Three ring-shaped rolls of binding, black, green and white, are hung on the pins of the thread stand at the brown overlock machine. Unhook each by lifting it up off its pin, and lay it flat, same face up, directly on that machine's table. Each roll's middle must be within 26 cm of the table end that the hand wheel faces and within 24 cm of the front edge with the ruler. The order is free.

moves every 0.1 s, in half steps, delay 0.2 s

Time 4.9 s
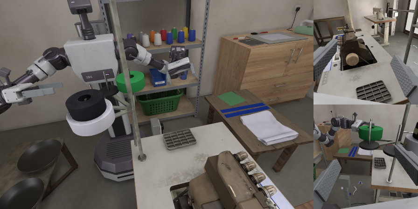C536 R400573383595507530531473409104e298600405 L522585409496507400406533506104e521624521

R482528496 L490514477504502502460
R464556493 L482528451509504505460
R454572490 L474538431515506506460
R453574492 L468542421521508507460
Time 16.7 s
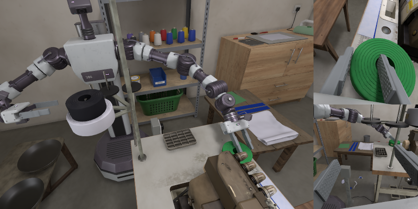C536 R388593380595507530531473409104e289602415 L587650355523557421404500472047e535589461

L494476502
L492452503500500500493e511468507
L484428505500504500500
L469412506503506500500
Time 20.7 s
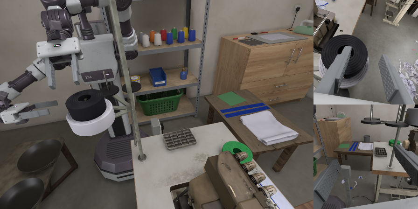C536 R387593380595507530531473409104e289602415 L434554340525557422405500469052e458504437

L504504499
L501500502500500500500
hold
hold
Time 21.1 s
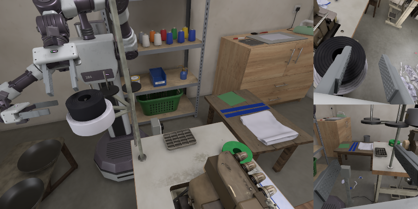C536 R388593380595507530531473409104e289602415 L435555338527557422405500467052e457505436

hold
hold
hold
L505498503
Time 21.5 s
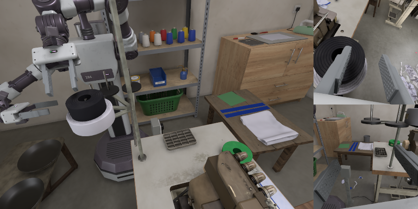C536 R388593380595507530531473409104e289602415 L434555338527557422405500468052e457505435

hold
hold
hold
L510512497
L519526492
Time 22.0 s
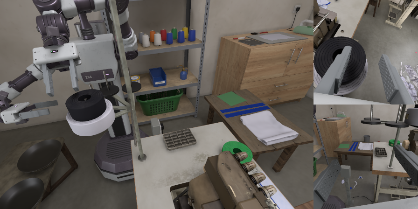C536 R388593380595507530531473409104e289602415 L435555338527557422405500468052e458505436

L522530493
L516526498
L508522501
L502518503
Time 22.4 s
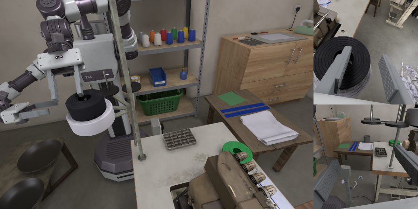C536 R388593380595507530531473409104e289602415 L438561336527557423405500467052e461507433

L501510502
hold
hold
L502500503501500502465
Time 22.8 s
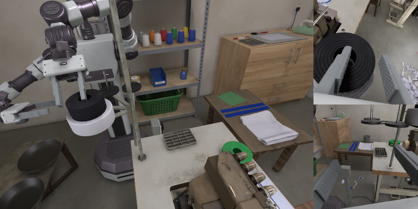C536 R388593380595507530531473409104e289602415 L439564336527557422405500468052e461508432

hold
hold
L500500503498500501500
L498498504
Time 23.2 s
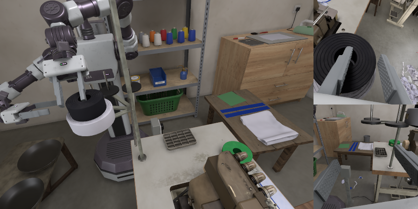C536 R388593380595507530531473409104e289602415 L439564336527558423405500468040e462509432

hold
hold
hold
hold
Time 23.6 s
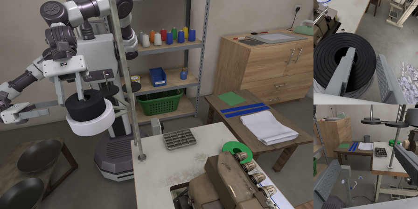C536 R388593380595507530531473409104e289602415 L439564336527557422405500468038e461508432

hold
hold
hold
L500498503
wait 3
L502472503
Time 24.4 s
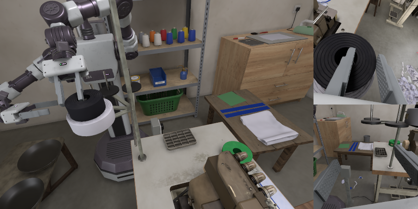C536 R388593380595507530531473409104e289602415 L438564336527557422405500467038e461509432

L502446503
L502436506
L501442504
L501458502
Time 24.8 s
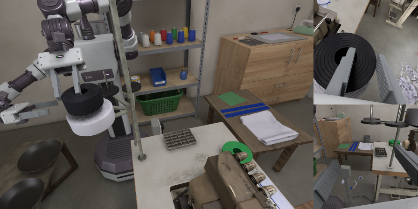C536 R388593380595507530531473409104e289602415 L438555336526558423405499468038e460506435

L501476502
L502490503
hold
hold
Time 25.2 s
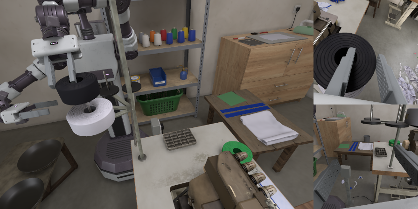C536 R388593380595507530531473409104e289602415 L438550336526557422405499468038e459505436

hold
L504496530499498498500
L505494562499496498500e504472538
L514492589499496498500e509458559
L524490601500496500500e523462561
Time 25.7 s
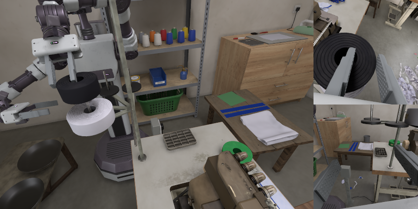C536 R388593380595507530531473409104e289602415 L438549339527557422406500467038e460501440

L539488602503494500500
L553490593
L567494585
L579498575503498500500
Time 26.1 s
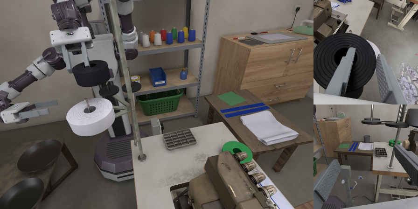C536 R387593380595507530531473409104e289602415 L444547360530556423407500464038e469494454

L590506559506498501500e580506547
L598518540e584518536
L598534517e582530517
L594548500
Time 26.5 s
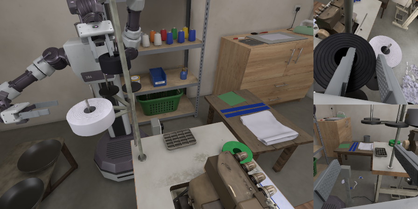C536 R388593380595507530531473409104e289602415 L461548374530558424407501463038e487495465

L589556486
L585560479
L580562475
L576566473
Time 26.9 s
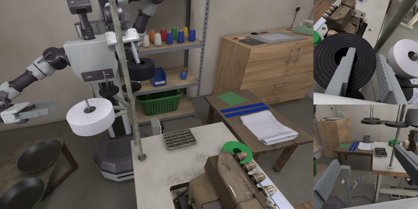C536 R388593380595507530531473409104e289602415 L481559372530559425407501463038e504505465

L573568470499498498500
L572570469
L571570467499496498500
L568570470
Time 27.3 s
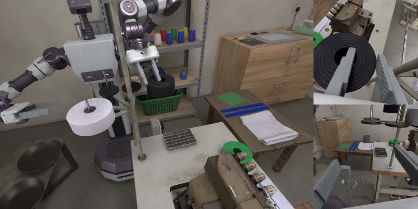C536 R388593380595507530531473409104e289602415 L498574366531558425407501462038e516518461

L567574472497496500500e545578483
L569574474497496500500e546588484
L568576477499494498500e539582487
L567578478499494498500e528570491
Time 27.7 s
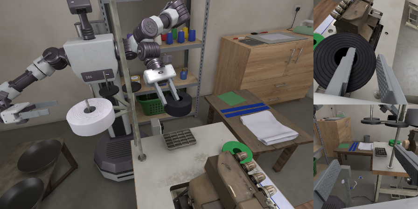C536 R388593380595507530531473409104e289602415 L510588359533558426408501460038e523529458

L562580479497494500500
L559582481498494501500e521572491
L552584485500494500500
L549590487500494500500
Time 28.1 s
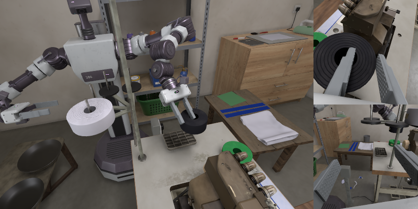C536 R388593380595507530531473409104e289602415 L525606354537557427410502456038e530545457

L538592490497496500500
L531594494497496500500
L518592496e500560484
L506584498e498554481
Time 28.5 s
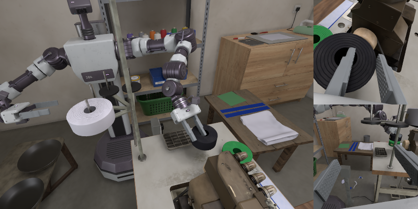C536 R388593380595507530531473409104e289602415 L537628351541558429413502452038e533561454

L500568500500500500500e493542485
L496550501
L494532499
L497520500
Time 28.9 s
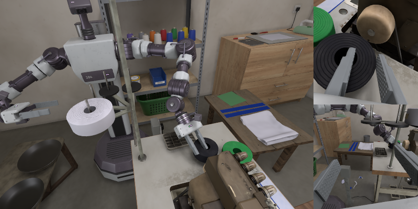C536 R388593380595507530531473409104e289602415 L539646351541558429413502451038e533571452

L498514501
L498508501
hold
L499508506
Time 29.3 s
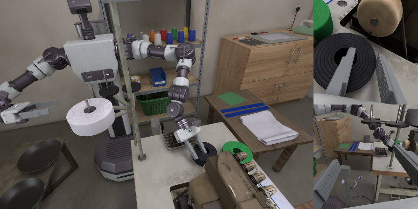C536 R388593380595507530531473409104e289602415 L539650350541557429413502451038e532573451

hold
L498510504
L498510504501500502514
L498508504
